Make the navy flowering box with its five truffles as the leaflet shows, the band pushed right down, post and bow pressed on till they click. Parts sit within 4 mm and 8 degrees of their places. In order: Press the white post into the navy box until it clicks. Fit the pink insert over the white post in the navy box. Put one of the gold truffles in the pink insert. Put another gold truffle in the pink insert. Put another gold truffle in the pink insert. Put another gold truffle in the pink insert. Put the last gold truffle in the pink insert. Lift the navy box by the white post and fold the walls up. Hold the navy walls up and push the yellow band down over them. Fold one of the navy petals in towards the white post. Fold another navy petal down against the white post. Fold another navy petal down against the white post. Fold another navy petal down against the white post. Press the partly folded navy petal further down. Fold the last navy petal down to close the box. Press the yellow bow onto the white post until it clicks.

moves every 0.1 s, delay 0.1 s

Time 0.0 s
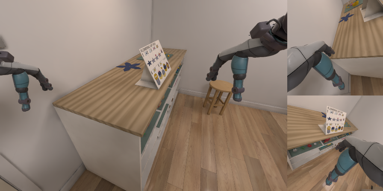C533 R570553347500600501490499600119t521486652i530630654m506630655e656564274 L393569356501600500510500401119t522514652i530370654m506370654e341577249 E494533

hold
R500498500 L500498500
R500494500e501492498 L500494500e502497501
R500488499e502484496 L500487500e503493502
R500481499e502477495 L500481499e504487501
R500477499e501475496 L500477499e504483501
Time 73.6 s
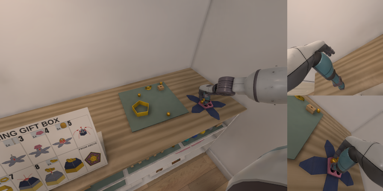C544 R604654396517598502487500599010t521537653i524579655m508555579e660539293 L353569335501600501540500408119t522514652i530370654m506370654e343582220 E476544

Rt500499500i500501500m500500502
Ri499501500m500499509
Rt500499500i499501500m500500507
Rt500499500m500500504
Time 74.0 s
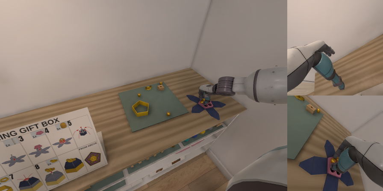C544 R604654396517598502487500599011t521536653i524580655m508555582e660539293 L353569335501600501540500408119t522514652i530370654m506370654e343582220 E476544

R500497500i500501500m500500503
R500492500m500500503
R497484498500498500500t500496500i499503500
R490478495500495501500i499503500m500500503
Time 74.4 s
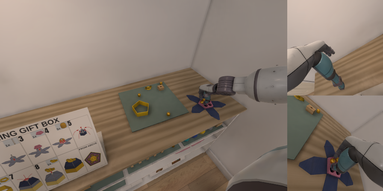C544 R604653396517598502487500599012t521535653i523581655m509554587e660538293 L353569335501600500540500408119t522514652i530370654m506370654e343582219 E476544

R479475491499489501500m500500503
R467477487499481501500
R455484481499474502500m500500502
R447491477499470502500
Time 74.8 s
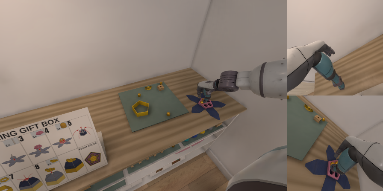C544 R596644393516599504472500596017t521532653i523585655m509554591e660531292 L353569335501600501540500408119t522514652i530370654m506370654e343582220 E476544

R442496475499467502500
R441498475499466502500
R440498475499466502500
R439497475500466502500
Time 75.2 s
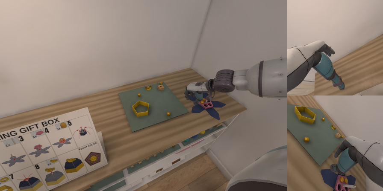C544 R574641384512599510434500575017t521532653i522585655m509554593e659531293 L353569335501600500540500408119t522514652i530370654m506370654e343582220 E476544

R441499475501467501500
R445502476501469500500
R453507479500473500500
R464512485500479500500
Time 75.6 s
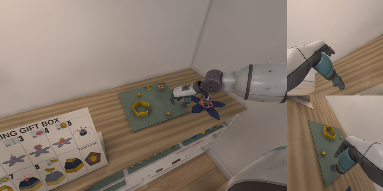C544 R550640375507599516408500539017t521532653i522585655m509554593e658549296 L353569335501600500540500408119t522514652i530370654m506370654e343582220 E476544

R477514491500487500500e491538505
R489515495500494500500
R497510499
hold
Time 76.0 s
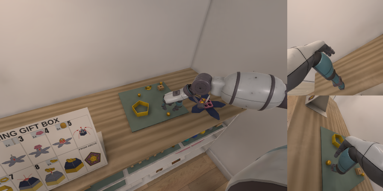C544 R540645371504598517402500519017t521532653i522585655m509554593e655566298 L353569335501600501540500408119t522514652i530370654m506370654e343582219 E476544

R500501500
hold
hold
R500503500t500501501i500498500
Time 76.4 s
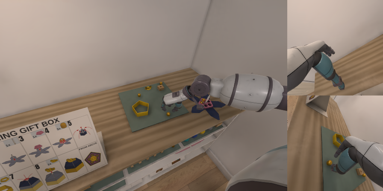C544 R539647371503598517402500519017t521532653i522585655m509554593e655567298 L353569335501600501540500408119t522514652i530370654m506370654e343583220 E476544

R500507500t500501500i500497499
R500514501t501505499i501493499m500500498
R500517501t500503500i500497500m500500501
R499516500t500504500i500497500m500500501
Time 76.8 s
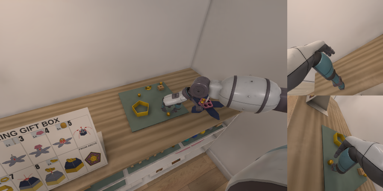C544 R539651371503598517402500519012t522534653i523580654m509554592e654569298 L353569335501600501540500408119t522514652i530370654m506370654e343583220 E476544

R499511500i500497501
Rt500504500i501496500
R500502500t500504500i501496500
Rt500499500i501494500
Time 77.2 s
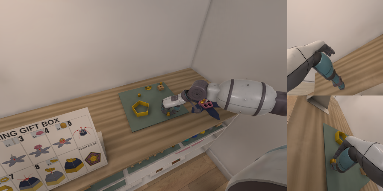C544 R539654371503598517402500519008t521537653i524577655m509554593e654573298 L353569335501600500540500408119t522514652i530370654m506370654e343583220 E476544

Rt500502499i500496499m500500499
Rt501505498i501493498m500500496
Rt501508498
Ri501494498m500500496
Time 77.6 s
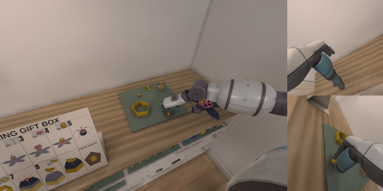C544 R539654371503598517402500519007t521537653i524575655m509554591e654573298 L353569335501600500540500408119t522514652i530370654m506370654e343583220 E476544

R500497500m500500496
R501492500t501507499m500500496
R505483502m500500496
R512473504
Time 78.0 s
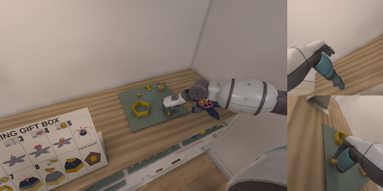C544 R539652371503598517402500519006t521538653i524575655m509554586e654572298 L353569335501600500540500408119t522514652i530370654m506370654e343583219 E476544

R524468507m500500496
R537470510
R549479514m500500496
R558489517500500501500
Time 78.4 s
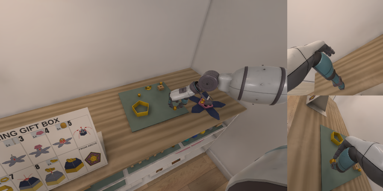C544 R550641374503598518402500519006t522538653i524575655m509555582e658554296 L353569335501600501540500408119t522514652i530370654m506370654e343583220 E476544

R563497519m500501497
R566499521
R566500520
R566500520
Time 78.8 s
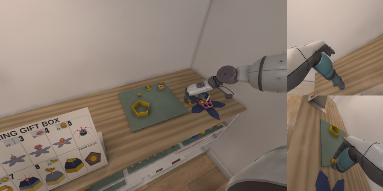C544 R576639381503598518402499519007t522538653i524575655m509556579e659530293 L353569335501600501540500408119t522514652i530370654m506370654e344583219 E476544

R563502518
R558506517
R547513513
R533519510
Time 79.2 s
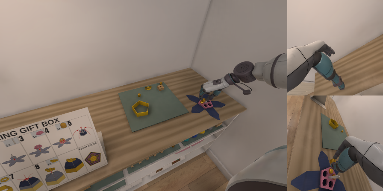C544 R600640388502598518402499519007t522538653i524575655m509556578e660527289 L353569335501600501540500408119t522514652i530370654m506370654e343583220 E476544

R520520506
R509518502
R502512500
hold
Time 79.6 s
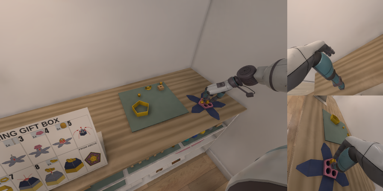C544 R608648390502598517402499519007t522538653i524575655m509556578e661533290 L353569335501600501540500408119t522514652i530370654m506370654e343583219 E476544

hold
hold
R500504499
R501507500500500499500
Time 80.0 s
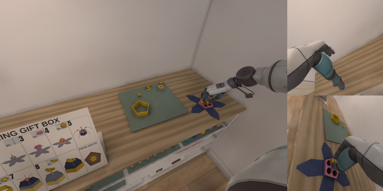C544 R608648390503598518402499519007t522538653i524575655m509556578e661533291 L353569335501600501540500408119t522514652i530370654m506370654e343583220 E476544

R501513500
R501514500
R500514499
R501508500t501505499i501495499
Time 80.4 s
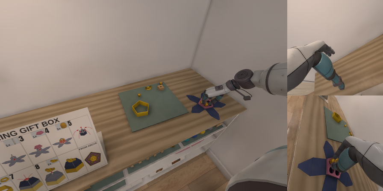C544 R608653390503598517402500519007t522538653i524575655m509556578e660536291 L353569335501600500540500408119t522514652i530370654m506370654e343583219 E476544

R500504500t500502500i500498500
Rt500499500i500501500
hold
Rt500499500i500501500
